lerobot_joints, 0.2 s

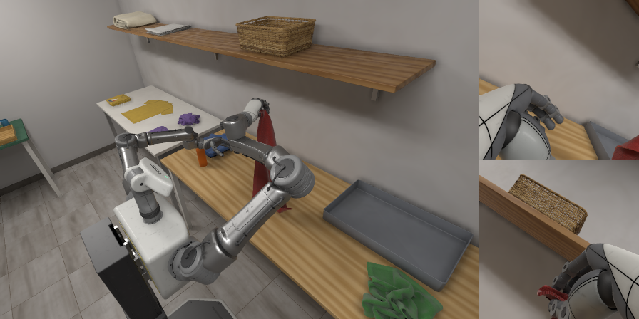R joints 121 46 -87 111 32 -69 100, 665 88 601, 74 20 -64, 62 17 77, 3, tips 18 47 131, 26 66 136, 6 67 136, -12 61 132. L joints 47 95 -50 104 165 -21 6, 633 362 291, 15 -93 -33, -99 -16 0, 69, tips 12 -8 134, 25 -93 135, 7 -93 135, -12 -94 131. Torso joints 694. Base. Camera -68 -705 1131, 48 65 -58, 76 -64 -9
{"right_j1.pos": 120.9, "right_j2.pos": 46.0, "right_j3.pos": -87.1, "right_j4.pos": 111.0, "right_j5.pos": 32.3, "right_j6.pos": -69.0, "right_j7.pos": 100.3, "right_grip.pos": 3, "right_thumb_x.pos": 18.3, "right_thumb_y.pos": 47.4, "right_thumb_z.pos": 131.1, "right_index_x.pos": 26.0, "right_index_y.pos": 66.1, "right_index_z.pos": 135.7, "right_middle_x.pos": 6.0, "right_middle_y.pos": 66.8, "right_middle_z.pos": 136.3, "right_ring_x.pos": -11.8, "right_ring_y.pos": 60.5, "right_ring_z.pos": 131.7, "left_j1.pos": 46.6, "left_j2.pos": 95.4, "left_j3.pos": -50.3, "left_j4.pos": 104.3, "left_j5.pos": 165.3, "left_j6.pos": -21.1, "left_j7.pos": 6.0, "left_grip.pos": 66, "left_thumb_x.pos": 11.6, "left_thumb_y.pos": -8.2, "left_thumb_z.pos": 134.1, "left_index_x.pos": 24.8, "left_index_y.pos": -93.3, "left_index_z.pos": 135.2, "left_middle_x.pos": 6.6, "left_middle_y.pos": -93.4, "left_middle_z.pos": 135.2, "left_ring_x.pos": -11.7, "left_ring_y.pos": -93.8, "left_ring_z.pos": 131.1, "t1.pos": 693.6, "forward.pos": 0.0, "left.pos": 0.0, "turn_left.pos": 0.0}

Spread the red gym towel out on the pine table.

{"right_j1.pos": 120.9, "right_j2.pos": 46.1, "right_j3.pos": -87.1, "right_j4.pos": 111.0, "right_j5.pos": 32.2, "right_j6.pos": -69.0, "right_j7.pos": 100.2, "right_grip.pos": 0, "right_thumb_x.pos": 20.1, "right_thumb_y.pos": 69.6, "right_thumb_z.pos": 120.4, "right_index_x.pos": 22.6, "right_index_y.pos": 46.1, "right_index_z.pos": 127.6, "right_middle_x.pos": 6.1, "right_middle_y.pos": 56.2, "right_middle_z.pos": 130.8, "right_ring_x.pos": -11.6, "right_ring_y.pos": 60.1, "right_ring_z.pos": 131.8, "left_j1.pos": 46.6, "left_j2.pos": 95.4, "left_j3.pos": -50.3, "left_j4.pos": 104.4, "left_j5.pos": 165.3, "left_j6.pos": -21.2, "left_j7.pos": 6.0, "left_grip.pos": 67, "left_thumb_x.pos": 11.7, "left_thumb_y.pos": -7.9, "left_thumb_z.pos": 134.1, "left_index_x.pos": 24.8, "left_index_y.pos": -93.5, "left_index_z.pos": 135.2, "left_middle_x.pos": 6.6, "left_middle_y.pos": -93.6, "left_middle_z.pos": 135.2, "left_ring_x.pos": -11.7, "left_ring_y.pos": -93.2, "left_ring_z.pos": 131.2, "t1.pos": 693.6, "forward.pos": 0.0, "left.pos": 0.0, "turn_left.pos": 0.0}
